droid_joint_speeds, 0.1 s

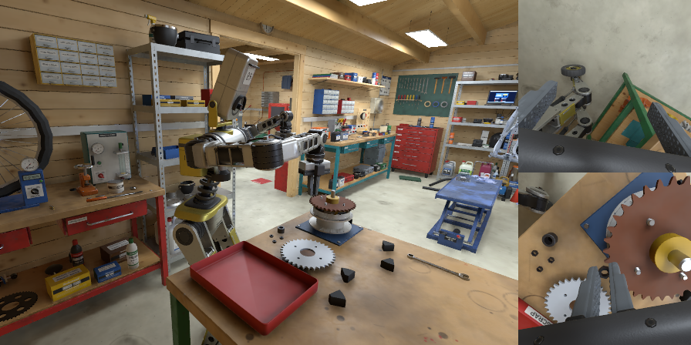R joints 98 25 -88 94 -83 94 -57, 447 -65 167, 1 0 -100, 80 60 1, 12. L joints 108 105 -81 125 -78 115 -80, 242 437 212, 0 0 -100, 98 -19 0, 110. Torso joints 419. Base. Camera 503 -1074 500, -25 93 -26, 96 27 3

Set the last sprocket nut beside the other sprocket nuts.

[-0.18, 0.80, -0.13, 1.13, -0.19, -0.24, 1.53, 1.00, 0.00, -0.01, 0.00, 0.00, 0.00, 0.00, 0.01, 0.00, 0.000, 0.000, 0.000, 0.00]
